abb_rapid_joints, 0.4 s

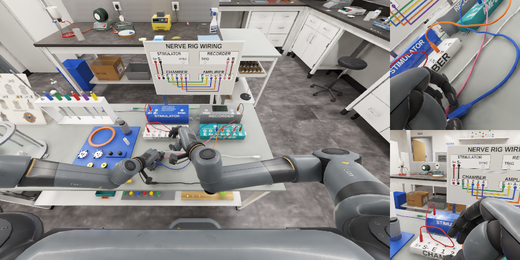R joints 44 45 -85 131 -19 -66 126, 424 91 212, 25 62 -74, 96 -5 28, 27, tips 16 25 123, 25 68 124, 6 69 125, -13 40 67. L joints 54 76 -115 114 -37 -33 124, 426 194 0, 12 -6 -99, -92 38 -13, 8, tips 18 -29 106, 26 -64 109, 6 -44 75, -13 -40 66. Torso joints 716. Base. Head 0 52. Camera 123 0 664, 62 0 -79, 0 -100 0
T_ROB_R: MoveAbsJ [43.5,45.0,-85.1,131.3,-19.2,-66.1,125.8], vmax, fine, tool0;
T_ROB_R: g_MoveTo 26.9;
T_ROB_R: Set_thumb [16.3,25.2,123.2];
T_ROB_R: Set_index [25.5,68.3,124.5];
T_ROB_R: Set_middle [5.6,68.8,124.6];
T_ROB_R: Set_ring [-13.1,40.0,66.6];
T_ROB_L: MoveAbsJ [53.8,75.9,-114.8,114.1,-37.0,-32.7,123.6], vmax, fine, tool0;
T_ROB_L: g_MoveTo 7.9;
T_ROB_L: Set_thumb [17.7,-29.5,106.1];
T_ROB_L: Set_index [25.5,-64.1,108.9];
T_ROB_L: Set_middle [5.6,-43.6,74.7];
T_ROB_L: Set_ring [-13.1,-39.8,66.4];
Set_torso [715.6];
Set_base [0.0,0.0,0.0];
Set_head [0.0,51.9];

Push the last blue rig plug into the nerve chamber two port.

T_ROB_R: MoveAbsJ [43.5,45.0,-85.1,131.4,-19.1,-66.1,125.8], vmax, fine, tool0;
T_ROB_R: g_MoveTo 27.3;
T_ROB_R: Set_thumb [16.3,24.9,123.2];
T_ROB_R: Set_index [26.0,68.2,124.5];
T_ROB_R: Set_middle [5.6,69.1,124.6];
T_ROB_R: Set_ring [-13.2,40.0,66.7];
T_ROB_L: MoveAbsJ [53.9,76.3,-114.7,114.7,-36.7,-32.8,123.1], vmax, fine, tool0;
T_ROB_L: g_MoveTo 8.7;
T_ROB_L: Set_thumb [17.6,-28.4,107.6];
T_ROB_L: Set_index [25.0,-64.9,108.3];
T_ROB_L: Set_middle [5.6,-43.7,74.6];
T_ROB_L: Set_ring [-13.2,-39.9,66.1];
Set_base [0.1,0.0,0.0];
